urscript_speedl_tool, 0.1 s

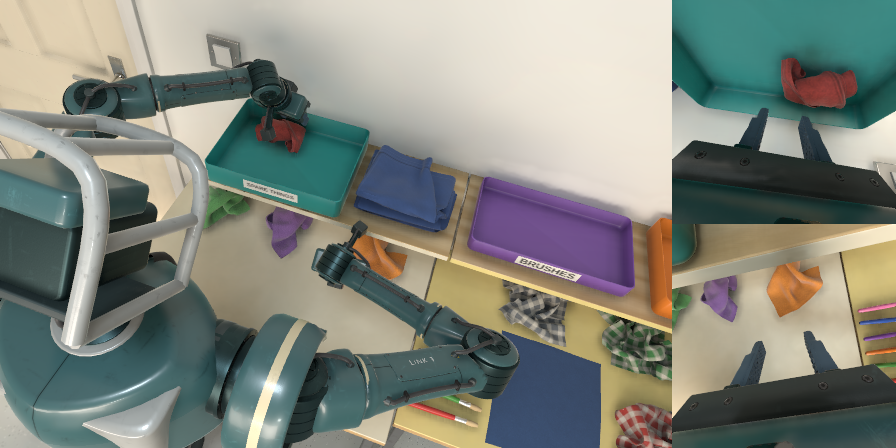R 80 917 568, 14 86 49, 96 0 -28, 55. L -47 746 875, 26 83 50, -89 1 45, 43. Base. Camera 1167, 5 80 60, 100 -7 0

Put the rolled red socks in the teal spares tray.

speedl(in_tool([0.000, 0.000, 0.000, 0.00, 0.00, 0.00]), a=5) # right
rq_move(129) # right
speedl(in_tool([0.020, -0.001, 0.008, 0.00, 0.04, 0.00]), a=5) # left
rq_move(154) # left
set_base([0.000, 0.000, 0.00])
